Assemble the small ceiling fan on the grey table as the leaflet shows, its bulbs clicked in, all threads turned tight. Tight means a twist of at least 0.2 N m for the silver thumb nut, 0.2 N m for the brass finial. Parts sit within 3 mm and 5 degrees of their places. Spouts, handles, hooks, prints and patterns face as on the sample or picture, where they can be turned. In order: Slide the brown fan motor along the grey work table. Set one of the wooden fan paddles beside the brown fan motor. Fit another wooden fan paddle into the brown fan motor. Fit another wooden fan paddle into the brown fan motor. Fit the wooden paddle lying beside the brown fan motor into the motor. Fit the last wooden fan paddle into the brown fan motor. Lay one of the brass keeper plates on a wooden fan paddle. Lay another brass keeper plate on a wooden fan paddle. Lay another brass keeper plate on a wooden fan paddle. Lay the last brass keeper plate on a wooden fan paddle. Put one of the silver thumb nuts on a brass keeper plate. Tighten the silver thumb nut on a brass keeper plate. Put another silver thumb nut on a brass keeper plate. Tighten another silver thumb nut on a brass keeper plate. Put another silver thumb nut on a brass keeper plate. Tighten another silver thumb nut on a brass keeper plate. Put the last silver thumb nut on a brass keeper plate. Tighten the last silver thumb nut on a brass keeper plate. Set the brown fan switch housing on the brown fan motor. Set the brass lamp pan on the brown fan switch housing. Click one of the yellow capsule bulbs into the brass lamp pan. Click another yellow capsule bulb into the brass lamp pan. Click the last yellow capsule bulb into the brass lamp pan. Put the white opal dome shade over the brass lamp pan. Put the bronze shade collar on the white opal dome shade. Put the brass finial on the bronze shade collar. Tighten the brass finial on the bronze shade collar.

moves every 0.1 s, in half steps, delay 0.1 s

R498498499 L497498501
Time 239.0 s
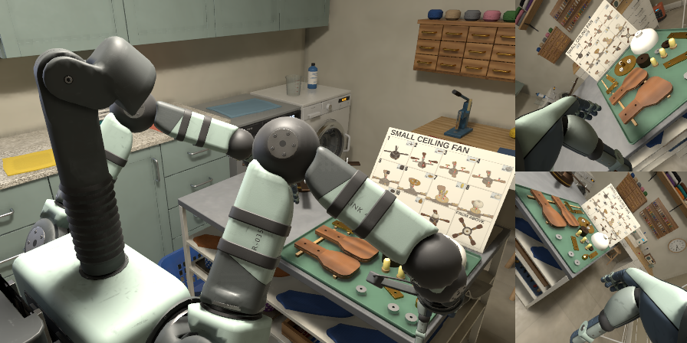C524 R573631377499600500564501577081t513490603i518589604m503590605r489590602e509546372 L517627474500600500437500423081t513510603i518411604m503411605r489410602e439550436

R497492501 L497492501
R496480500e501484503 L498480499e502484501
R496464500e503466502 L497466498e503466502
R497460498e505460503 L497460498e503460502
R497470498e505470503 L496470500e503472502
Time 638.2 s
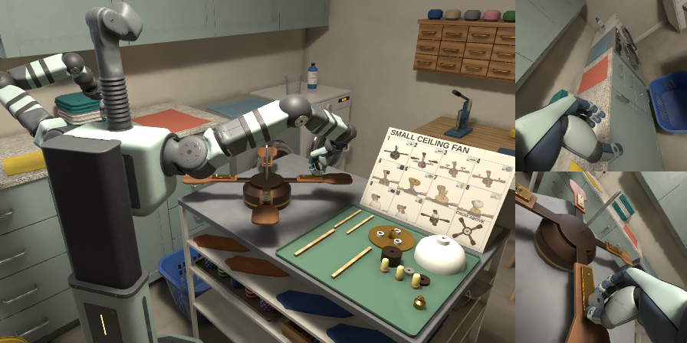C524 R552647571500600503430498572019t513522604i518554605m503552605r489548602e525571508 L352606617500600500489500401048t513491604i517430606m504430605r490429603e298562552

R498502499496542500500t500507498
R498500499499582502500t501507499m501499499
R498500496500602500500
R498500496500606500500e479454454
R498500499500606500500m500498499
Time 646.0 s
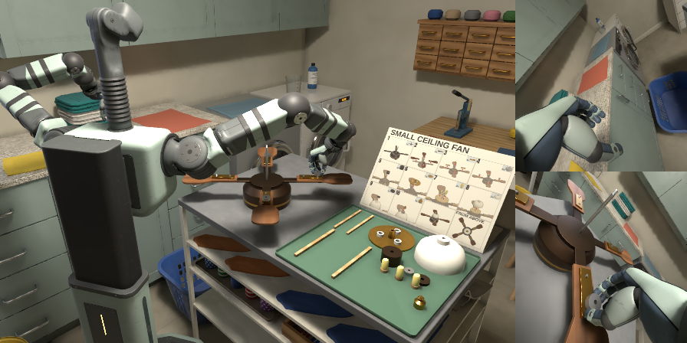C524 R552646572500600500438500579020t511520604i518553605m503551605r489547602e524570510 L352606617500600500489500401048t513491604i517430606m504430605r490429603e298562552

R498500496500608500500
R498500496500608500500
R495500497500610500500
R495498497500610500500
R494498498500608500500
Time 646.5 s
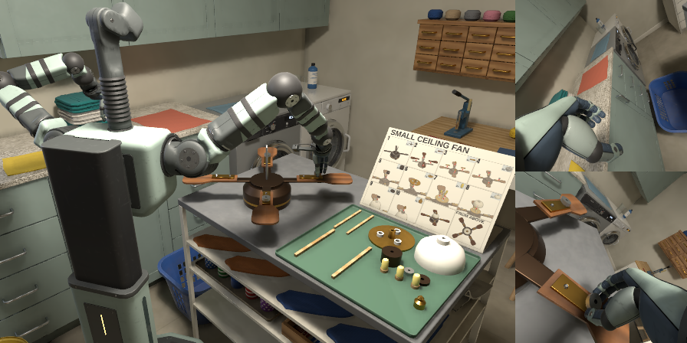C524 R552646571500600500532500595020t511521604i518554606m504552606r489547602e517555500 L352606617500600500489500401048t513491604i517430606m504430605r490429603e298562552

R496498500498608499500t504507499i499494498m500495498
R496498500498608499500
R494498501500610500500
R494498501500610500500
R494498501500610500500
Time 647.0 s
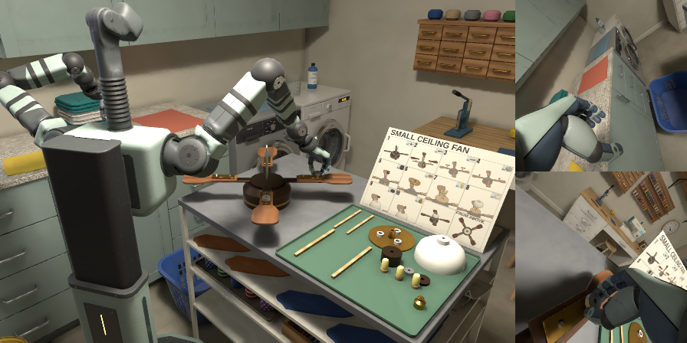C524 R552646571500600500596500526020t513521604i517554605m503552606r489547602e506549517 L352606617500600500489500401048t513491604i517430606m504430605r490429603e298562552

R496498502500608500500
R496496502500610500500
R496496502500604500500
R495498504501568498500m500497499
hold
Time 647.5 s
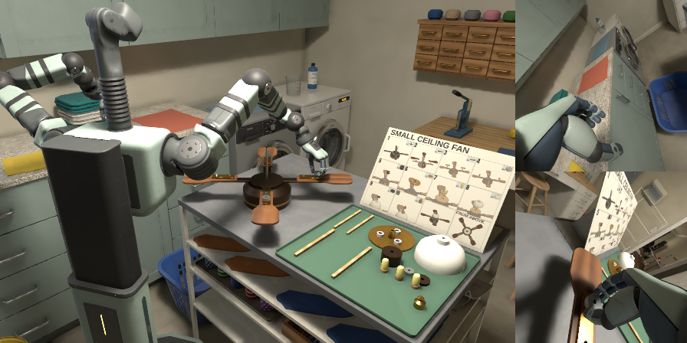C524 R552647570500600499578500438020t513520604i517554605m503551605r489547602e498560541 L351606617500600500489500401048t513491604i517430606m504430605r490429603e298562552

R496496502502504501500
R496498502
Rt502506499i500496499m500498499
Rt500502500i500499500m500499500
Rt500499500i500501500m500501500
Rr500501500
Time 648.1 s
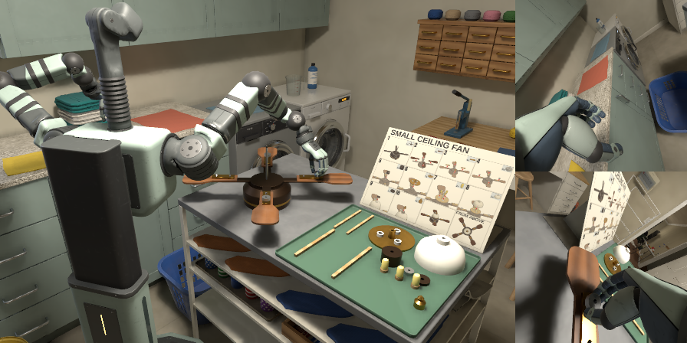C524 R552647570500600500575500434021t513520604i517555606m503552606r489547602e498562543 L351606617500600500489500401048t513491604i517430606m504430605r490429603e298562552

Rt500499500m500501500r500502500
Rt500498500i500500499
Rt500496500i500502500m500502500r500504500
Rt500494500i500506500m501508499r500508500
Rt500497500i500507500m501510498r500510500
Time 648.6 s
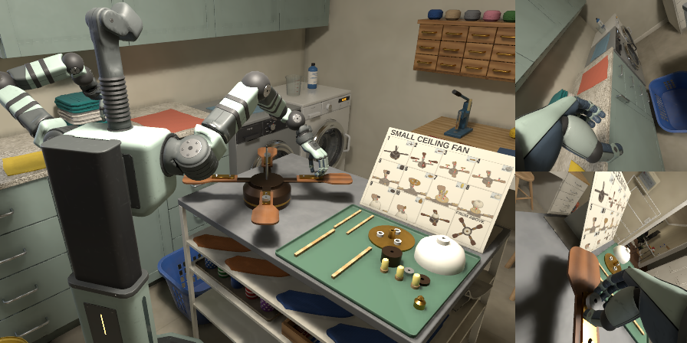C524 R552646571500600500575500434027t512517605i517558605m503556606r489550602e498562544 L351606617500600500489500401048t513491604i517430606m504430605r490429603e298562552

Rt500499500i500504500r500511500
Rt500501500i500501500m500502500r500508500
hold
Rt500501500
hold
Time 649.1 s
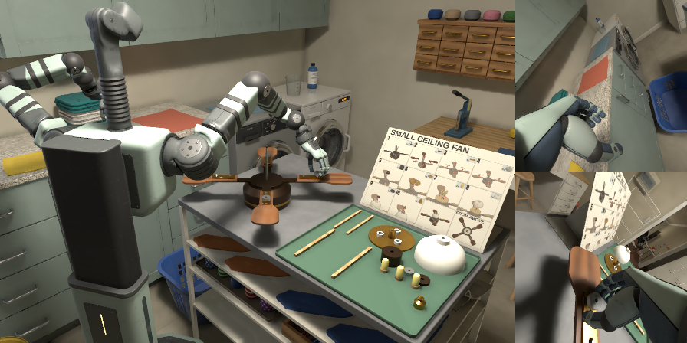C524 R552646571500600500575500434035t512516605i517563605m503563605r489562602e498562544 L351606617500600500489500401048t513491604i517430606m504430605r490429603e298562552

R499498494500492500500t500499500i500501500m500501500r500502500
R499500494500456500500t500495500i500505500m500505500r500505500
R499500497500418500500r500505500
R499498497500398500500
R499498497500392500500
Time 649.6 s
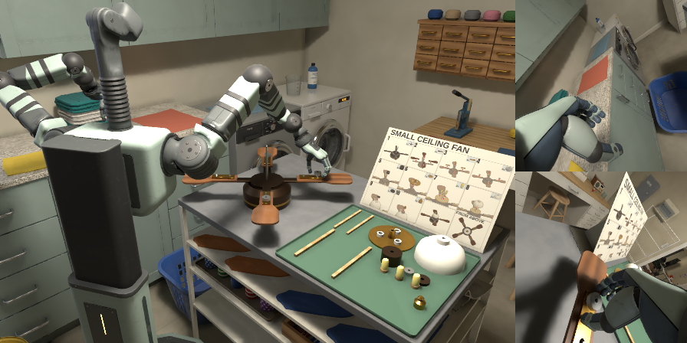C524 R552647571500600499595500469042t512512605i517567605m503567605r489567602e499556537 L351606617500600500489500401048t513491604i517430606m504430605r490429603e298562552

R499500497500392500500
R498502499500390500500e547486395
R500500500500392500500
R500500500500392500500
R499500497500392500500
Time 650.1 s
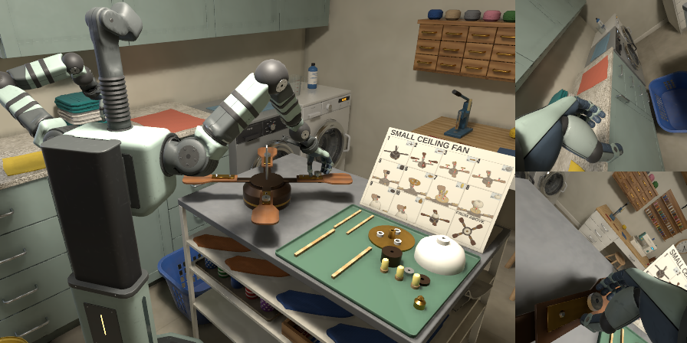C524 R551646571500600499579501562044t512511605i517567605m503568605r489568602e509549511 L351606617500600500489500401048t513491604i517430606m504430605r490429603e298562552

R498500499500390500500
R500498500501390498500
R500498500501390498500
R498498499500390500500
R497498498500390500500t500503500i500498500m500498500r500498500
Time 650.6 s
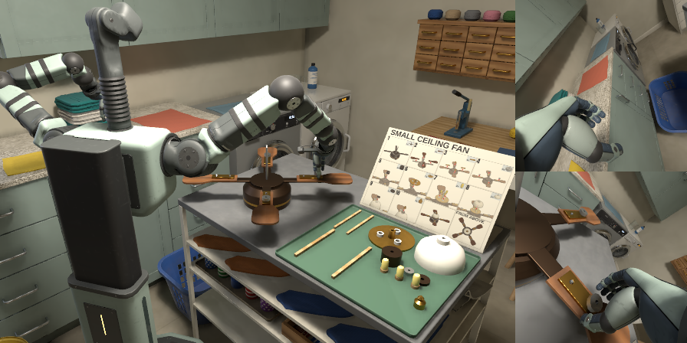C524 R552647571500600500491500600044t512511605i517567605m503568605r489568602e518557500 L351606617500600500489500401048t513491604i517430606m504430605r490429603e298562552

R497498498500390500500t500505500i500495500m500495500r500495500
R498500496500392500500t501505500i500498500m500499500
R498498496498392499500t500501500i500499500m500499500r500499500
R498498496498392499500t500501500i500499500m500499500r500499500
R498498496497392501500t500504499i500496499m500497499
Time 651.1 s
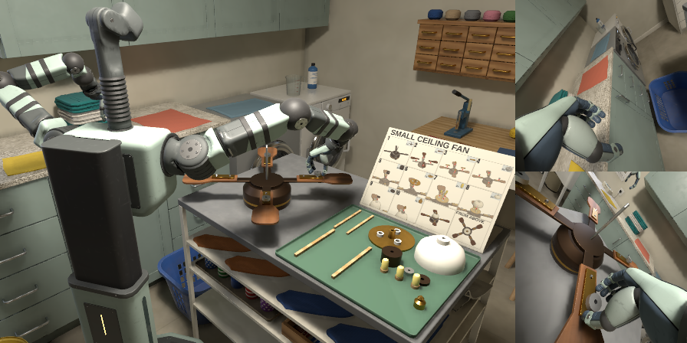C524 R552646571501600501412500547037t513515605i517564606m503565605r489564602e525575513 L352606617500600500489500401048t513491604i517430606m504430605r490429603e298562552

R499498494497400501500t500501500i500498500m500498500
R495498497499436502500t500502500i500498500
Rt500499500i500501500m500499500
hold
Rt500501500i500498500m500498500r500498500
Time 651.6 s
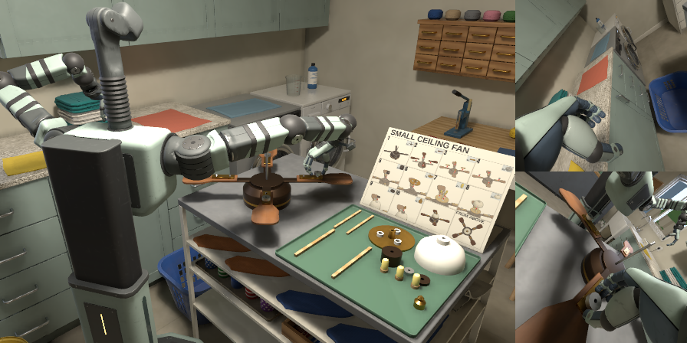C524 R552647571499600500400499491033t513517604i517562605m503563605r489563602e523591527 L351606617500600500489500401048t513491604i517430606m504430605r490429603e298562552

Rt500504500i500496500m500495500r500495500
Rr500495500
Rt500504500i500495500m500495500r500494500
Rt500499500i500496500m500495500r500494500
Ri500496500m500495500r500494500
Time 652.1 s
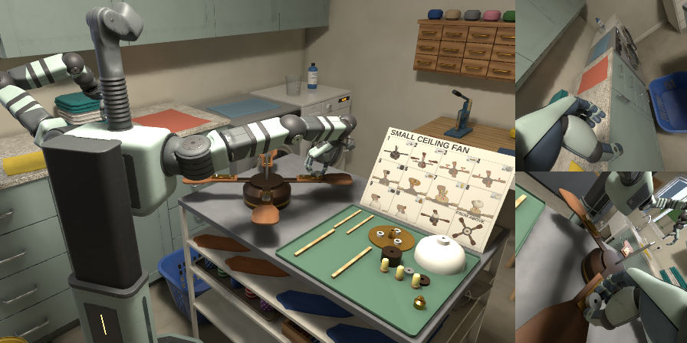C524 R552647571500600500400500492025t513520604i517557605m503557605r489557602e523591527 L352606617500600500489500401048t513491604i517430606m504430605r490429603e298562552

Ri500495500m500495500r500494500
Rm500495500r500494500
Ri501500500m500495500r500494500
Rt500502500i500498500m500499500r500497500
Rt500507499i500496499m500499499
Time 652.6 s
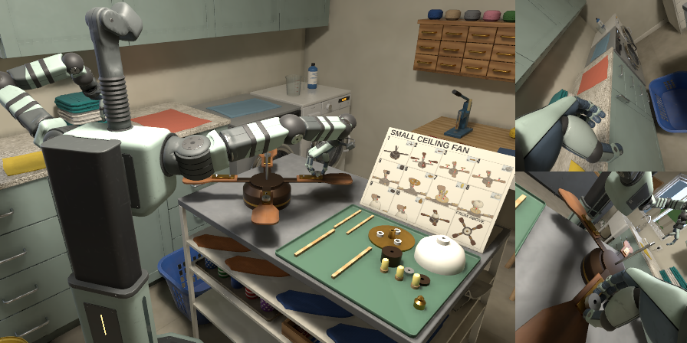C524 R551647571500600500400500492022t513518604i518554606m503551606r489548603e523591527 L351606617500600500489500401048t513491604i517430606m504430605r490429603e298562552

hold
R499498497500506500500t500507499i500495499m500497499r500499500
R499498497501542498500e511468467
R499498497501584498500t501506499
R498500496502606501500i499494498
R498500496502610501500t501507499i499493498m500496498
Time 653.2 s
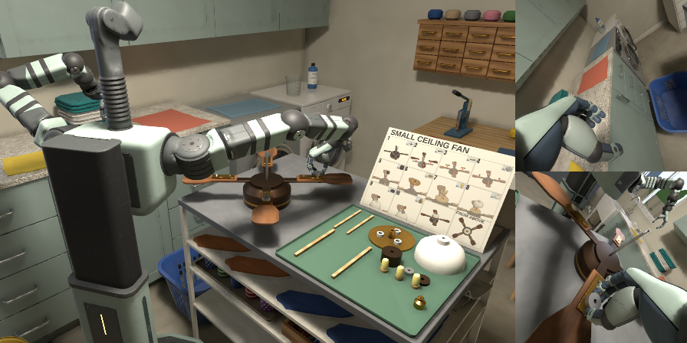C524 R552646571501600500402501521020t512520604i518554606m503552606r489547603e525584520 L351606617500600500489500401048t513491604i517430606m504430605r490429603e298562552

R497500498502610501500t502508498r500499500e483408437
R497500498500610500500t502509498
R498498496500612500500t503510498
R498498496500610500500m501498499
R498500496500610500500m501497499
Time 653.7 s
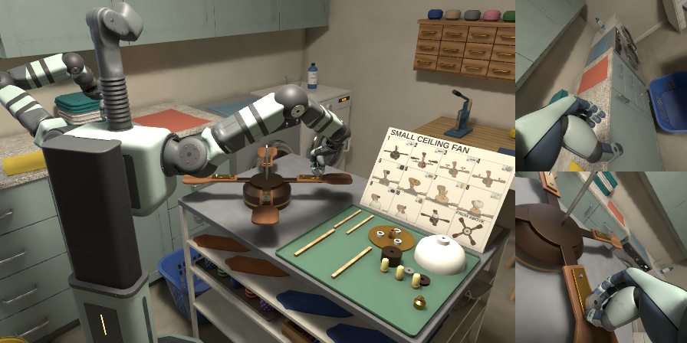C524 R552647572500600500464500593020t511520604i518552605m503551605r489546602e521563505 L352606617500600500489500401048t513491604i517430606m504430605r490429603e298562552

R496500495500610500500
R496498495500610500500
R495498497500610500500e465466537
R495500497500610500500
R495498497500608500500t504508499
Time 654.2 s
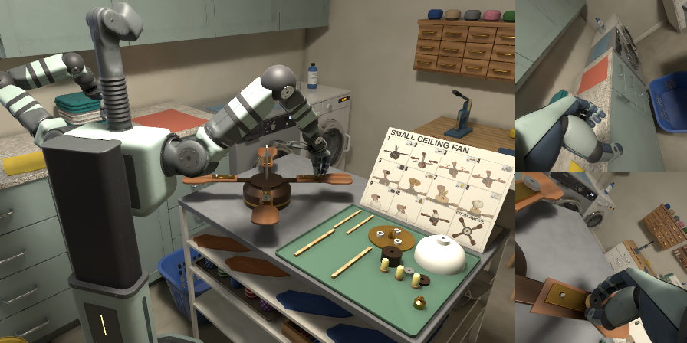C524 R552647571500600500558500582020t511521604i518554606m503552606r489546602e512551505 L352606617500600500489500401048t513491604i517430606m504430605r490429603e298562552

R494498498498610499500
R494498498498610499500
R494498498501610498500
R496498500501608498500
R496498500500610500500
